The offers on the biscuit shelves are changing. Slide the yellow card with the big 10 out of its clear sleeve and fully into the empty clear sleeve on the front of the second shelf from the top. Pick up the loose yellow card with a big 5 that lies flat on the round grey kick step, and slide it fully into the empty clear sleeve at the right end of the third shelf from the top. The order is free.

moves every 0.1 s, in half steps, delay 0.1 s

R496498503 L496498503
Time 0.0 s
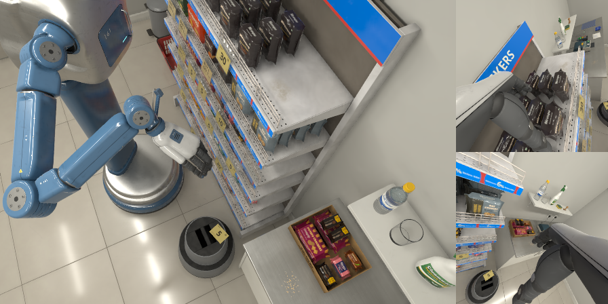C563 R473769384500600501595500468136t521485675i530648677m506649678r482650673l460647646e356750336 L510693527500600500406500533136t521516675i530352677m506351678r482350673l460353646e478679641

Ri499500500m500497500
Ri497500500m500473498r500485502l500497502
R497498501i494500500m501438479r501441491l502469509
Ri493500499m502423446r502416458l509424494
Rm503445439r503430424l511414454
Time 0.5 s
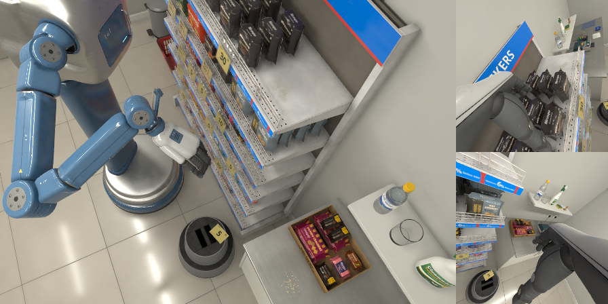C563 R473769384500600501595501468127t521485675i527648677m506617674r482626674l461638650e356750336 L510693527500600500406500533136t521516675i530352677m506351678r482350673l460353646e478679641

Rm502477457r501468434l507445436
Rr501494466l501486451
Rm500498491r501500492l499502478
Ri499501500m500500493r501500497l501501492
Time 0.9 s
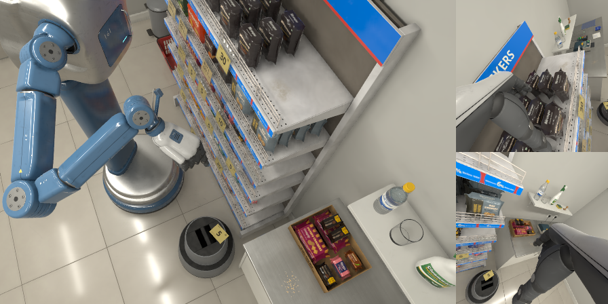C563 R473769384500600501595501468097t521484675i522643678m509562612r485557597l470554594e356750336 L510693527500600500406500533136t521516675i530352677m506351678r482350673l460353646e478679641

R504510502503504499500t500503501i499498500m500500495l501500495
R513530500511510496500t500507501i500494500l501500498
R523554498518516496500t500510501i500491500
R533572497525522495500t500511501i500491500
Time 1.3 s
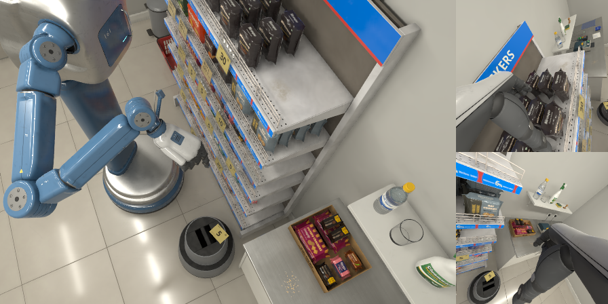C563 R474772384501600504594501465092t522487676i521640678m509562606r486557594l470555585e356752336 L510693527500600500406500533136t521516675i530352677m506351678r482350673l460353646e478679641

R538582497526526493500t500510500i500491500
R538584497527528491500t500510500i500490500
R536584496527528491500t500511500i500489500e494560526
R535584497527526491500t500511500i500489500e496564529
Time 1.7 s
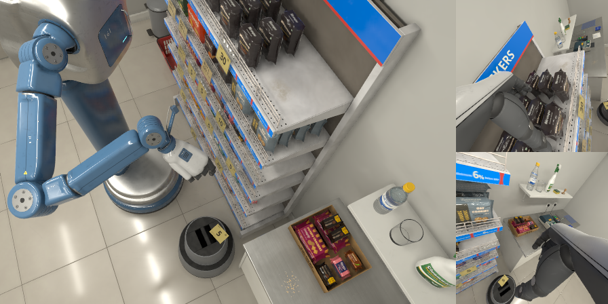C563 R483788384506597522586506449072t522501677i521628678m509562605r486557594l470555585e354760339 L510693527500600500406500533136t521516675i530352677m506351678r482350673l460353646e478679641

R534584499526526493500t500511500i500489500e498564530
R537584498527528491500t500510500i500489500 L496498503
R537584498527528491500t500510500i500489500
R537586498526528493500t500510500i500490500
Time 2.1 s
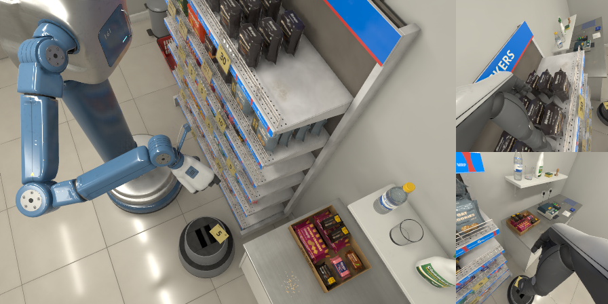C563 R491806385516590540575515436051t522515677i521613678m509562605r486557594l470555585e352772345 L510693527500600500406500533136t521516675i530352677m506351678r482350673l460353646e478679641

R531574500521524493500t500510500i500489500
R522558500517520493500t500510500i500489500
R511534501509512496500t500510500i500489500e503536524
R504512502504506497500t500511500i500489500
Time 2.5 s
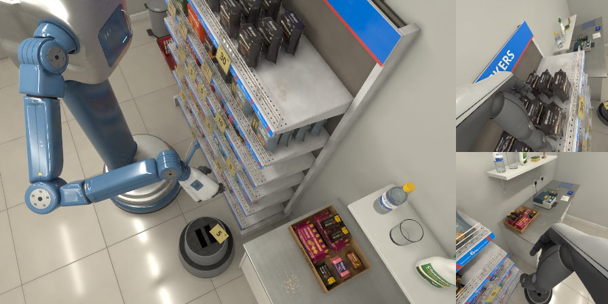C563 R499822385527581551565524428032t522527677i522600678m509562605r486557594l470555585e352783351 L510693527500600500406500533136t521516675i530352677m506351678r482350673l460353646e478679641

R499498502t500511500i500494500
Rt500511500i500494500
Rt500504499i501493499l500500499
Rt501515495i503481494m500500496r500501497l501501497
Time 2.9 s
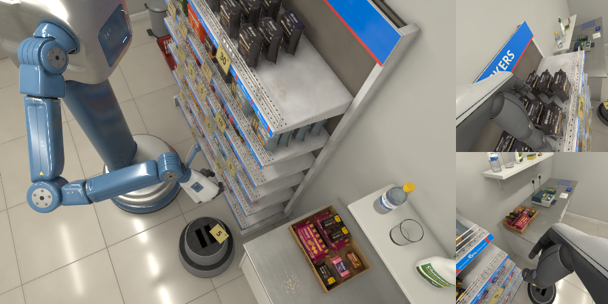C563 R500823385529580552563525426016t522539677i522591678m509562605r486557594l470555585e352785353 L510693527500600500406500533136t521516675i530352677m506351678r482350673l460353646e478679641

Rt499501500i499500500m500501500r500501500l501500500
R498496504t500502500i499500500
Rt501509498i501493498m500500498r500500498l500500498
R496496503t500498501i500505501m500500501r500500501l500500501
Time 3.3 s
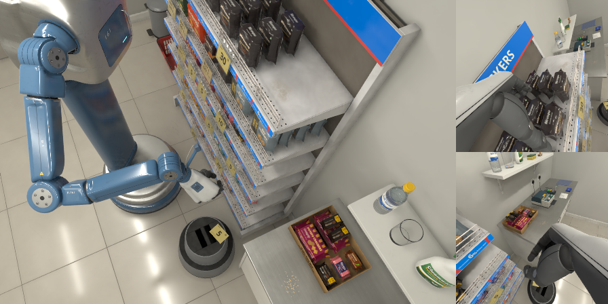C563 R500823385529580552563524426005t522546676i522583677m509562605r486557593l470555584e352785353 L510693527500600500406500533136t521516675i530352677m506351678r482350673l460353646e478679641

Rt499496502i499508502l500500501
Ri498511503
hold
L497498501
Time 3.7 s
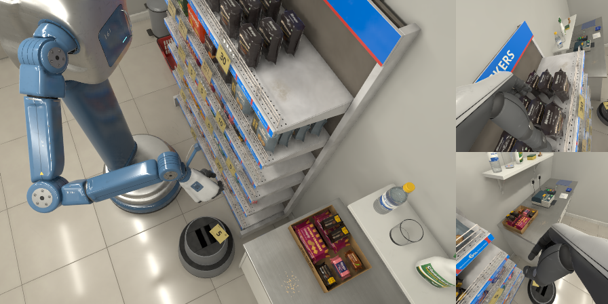C563 R500823385529580552563524426008t521545677i522587678m509562605r486557594l470555585e352785353 L510693527500600500406500533136t521516675i530352677m506351678r482350673l460353646e478679641

L497500496501502498500
L497502492504502497500
L497502487506502496500
L497502480506504496500
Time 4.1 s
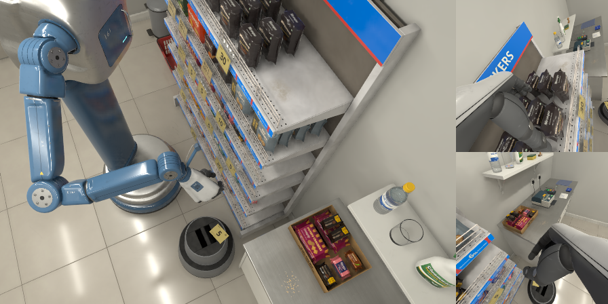C563 R500823385529580552563524426009t521545677i522587678m509562606r486557594l470555585e352785353 L510693526501600501406501534136t521516675i530352677m506351678r482350673l460353646e479678640

L497504476507506495500
L496504473510506494500
L497506470511506492500e518478464
L496506464512506490500e519474458
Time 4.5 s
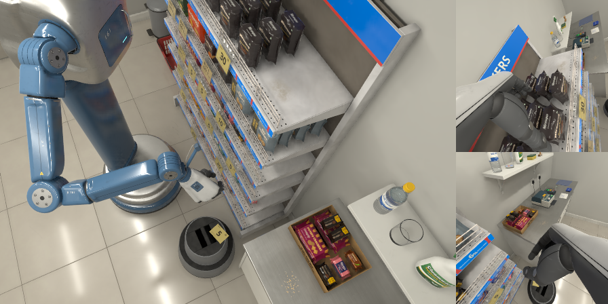C563 R500823385529580552563524426009t521545677i522587678m509562606r486557594l470555585e352785353 L510694521505600508407502538136t521516675i530352677m506351678r482350673l460353646e482675634

L495508462514508489500e522474453
L494508459515510488500e523474446
L494508454515510488500e522474444
L491510451516510486500e522474439
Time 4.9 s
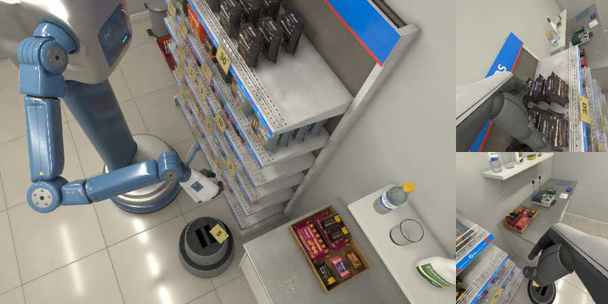C563 R500823385529580552563524426009t521545677i522587678m509562606r486557594l470555585e352785353 L510696512514597518410505544136t521516675i530352677m506351678r482350673l460353646e486669625

L489510450516512486500e520472434
L488512449519512485500e519470431
L487512446520514483500e517470426
L485514445520514483500e516474423
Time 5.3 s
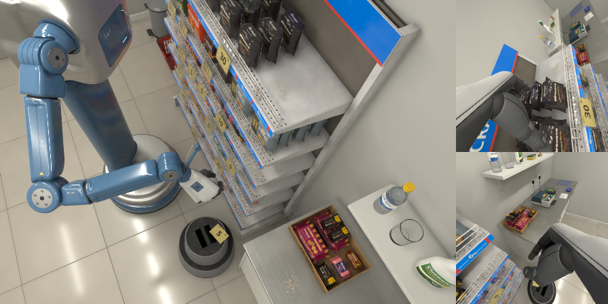C563 R500823385529580552563524426009t521545677i522587678m509562606r486557594l470555585e352785353 L510699502526592529415508552136t521516675i530352677m506351678r482350673l460353646e490662611

L483512444518514482500e513474421
L482514446519514480500e509474420
L481514445519514480500e508474419
L478516446519516480500e504476417
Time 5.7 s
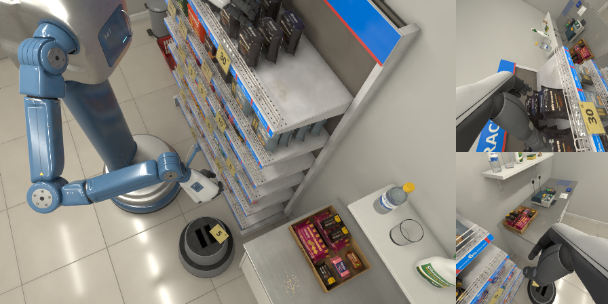C563 R500823385529580552563524426009t521545677i522587678m509562606r486557594l470555585e352785353 L507701489541582539422510561136t521516675i530352677m506351678r482350673l460353646e492655595

L476516445519516480500e501478418
L475516447519516480500e498480416
L474516449519516480500e495482417
L473514451517516480500e491484419
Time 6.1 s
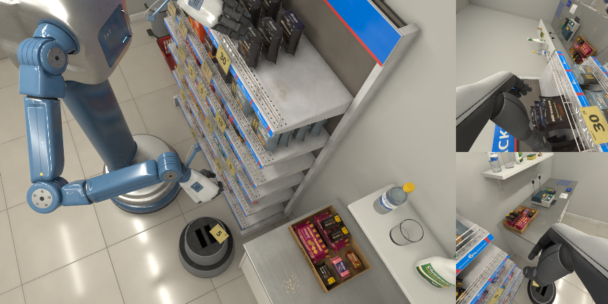C563 R500823385529580552563524426009t521545677i522587678m509562606r486557594l470555585e352785353 L504704477557569545431511571136t521516675i530352677m506351678r482350673l460353646e491649577

L472516452517514480500e489486420
L471516456516514481500
L470516458516514481500
L469516460516516481500
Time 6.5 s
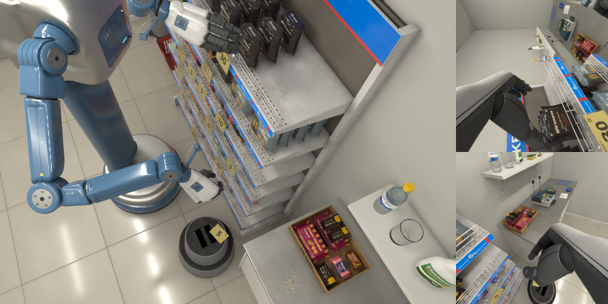C563 R500823385529580552563524426009t521545677i522587678m509562606r486557594l470555585e352785353 L499707466571553547440511579136t521516675i530352677m506351678r482350673l460353646e488645559

L470516462513514482500
L471514465513512484500
L473514469512512486500
L473514473512512486500
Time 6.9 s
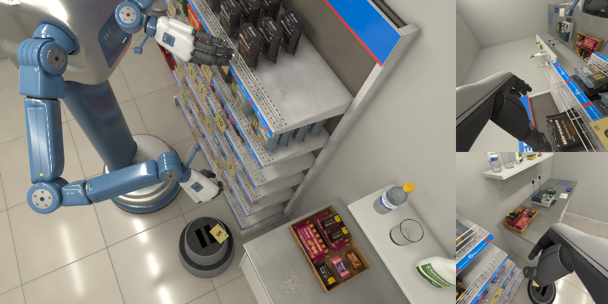C563 R500823385529580552563524426009t521545677i522587678m509562606r486557594l470555585e352785353 L494710457581538545449509586136t521516675i530352677m506351678r482350673l460353646e484643545

L474512476509512487500
L477510479508510488500
L480508483507508490500e483496462
L482510487506506492500
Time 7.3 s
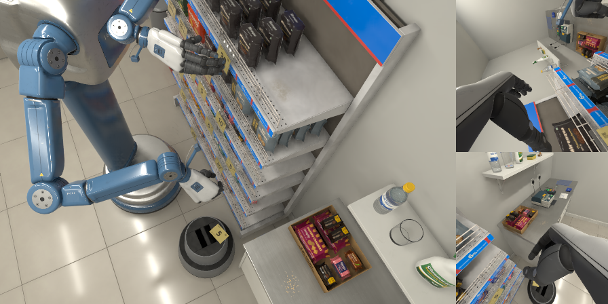C563 R500823385529580552563524426009t521545677i522587678m509562606r486557594l470555585e352785353 L489712451588527540456507590136t521516675i530352677m506351678r482350673l460353646e480642534

L483508489505506494500
L487504491504506496500
L491502495503504495500
L495500502
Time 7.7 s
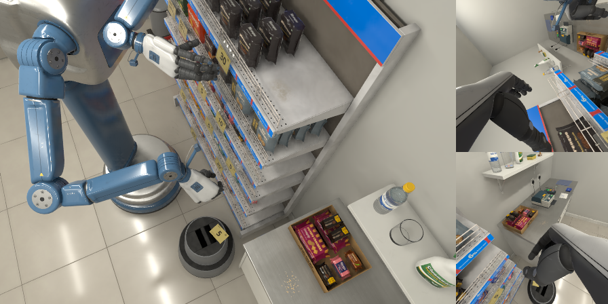C563 R500823385529580552563524426009t521545677i522587678m509562606r486557594l470555585e352785353 L486714447590521538461505592136t521516675i530352677m506351678r482350673l460353646e477641528

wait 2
L498498504
hold
L496498504
L495496506
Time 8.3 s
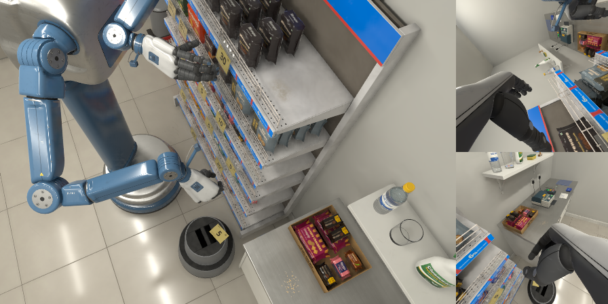C563 R500823385529580552563524426009t521545677i522587678m509562606r486557594l470555585e352785353 L486714447591520537461506592136t521516675i530352677m506351678r482350673l460353646e476641527

hold
hold
hold
Le496496498
Le477478497
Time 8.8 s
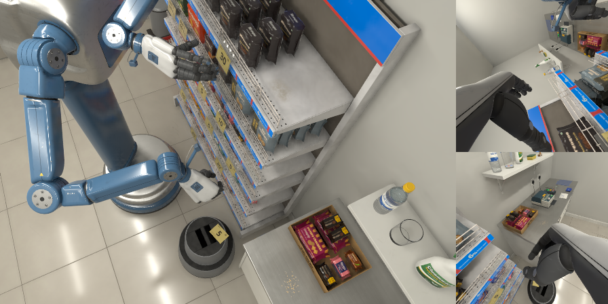C563 R500823385529580552563524426009t521545677i522587678m509562606r486557594l470555585e352785353 L486714447591520537461506592136t521516675i530352677m506351678r482350673l460353646e476641527

Le460462495
Le451456495
Le449456494
Le448458496
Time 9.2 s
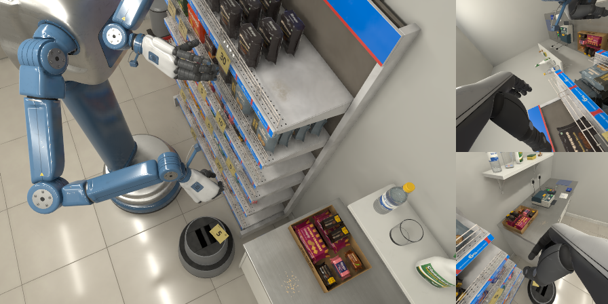C563 R500823385529580552563524426009t521545677i522587678m509562606r486557594l470555585e352785353 L486714447591519538461506592136t521516675i530352677m506351678r482350673l460353646e468634527

Le446460495
Le445464494
Le444466492
Le442468491
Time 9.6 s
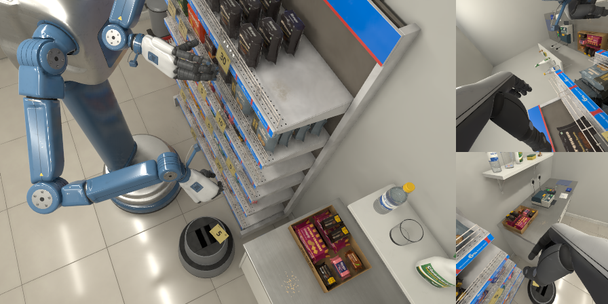C563 R500823385529580552563524426009t521545677i522587678m509562606r486557594l470555585e352786353 L486714447591519538461506592136t521516675i530352677m506351678r482350673l460353646e455625526

Le440468490
Le448476492
L496496504
hold
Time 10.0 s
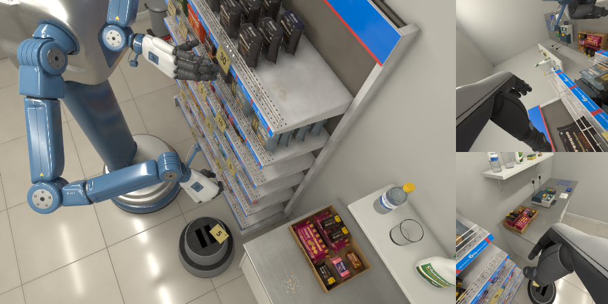C563 R500823385529580552563525426009t521545677i522587678m509562606r486557594l470555585e352785353 L486714447591519538461505592136t521516675i530352677m506351678r482350673l460353646e442618524

hold
hold
hold
hold
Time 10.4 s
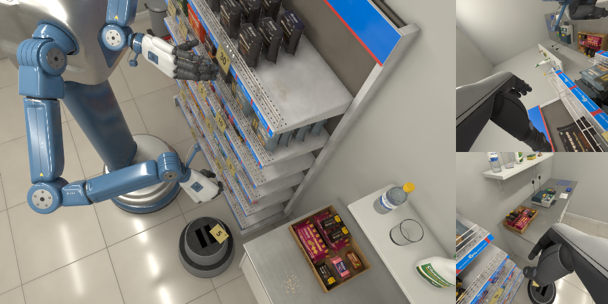C563 R500823385529580552563524426009t521545677i522587678m509562606r486557594l470555585e352786353 L486714447591520537461506592136t521516675i530352677m506351678r482350673l460353646e442618524

R496498503 L496500504
R496504503 L496504504
R498512504e506516501 L498512504e500516496
R498520504e506528501 L498520504e499526497
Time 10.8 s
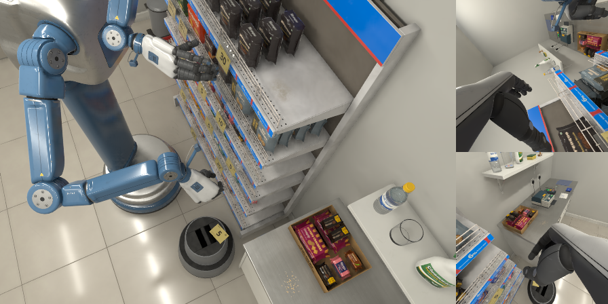C563 R500824385529580552563524426009t521545677i522587678m509562606r486557594l470555585e352786353 L486714448591520537461506592136t521516675i530352677m506351678r482350673l460353646e442618524

R498526504e506534501 L498528504e501536498
R501530503e504536500 L500532504e504538497
R498538504e506542501 L500540504e504544496
R498544504e504546502 L497546505e506548492
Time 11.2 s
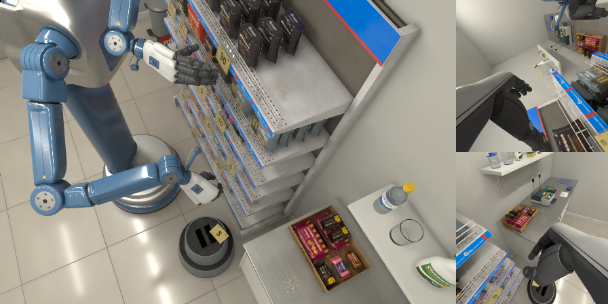C563 R500830385529580552563524426009t521545677i522587678m509562606r486557594l470555585e352792353 L486720447591520537461506592136t521516675i530352677m506351678r482350673l460353646e441624524

R498550504e503546504 L496550504e506552488
R498548504e504546502 L496548503e505550489
R498544504e504546502 L498544504e505548494
R498542504e504544502 L497542505e504548496
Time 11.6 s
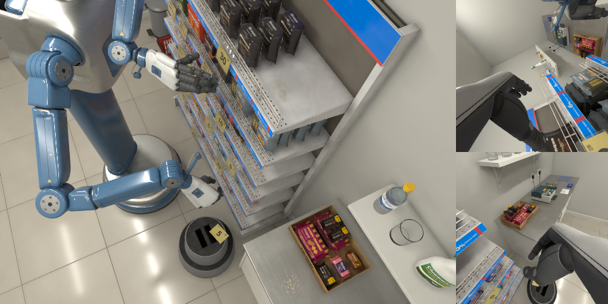C563 R500841385529580552563525426009t521545677i522587678m509562606r486557594l470555585e352802353 L486731447591520537461506592136t521516675i530352677m506351678r482350673l460353646e441634523

R498540504e504544502 L497542505e504546496
R498540504e504544502 L498542504e504546496
R498536504e504544500 L498538504e504546497
R499538502e504544500 L498538504e503546499
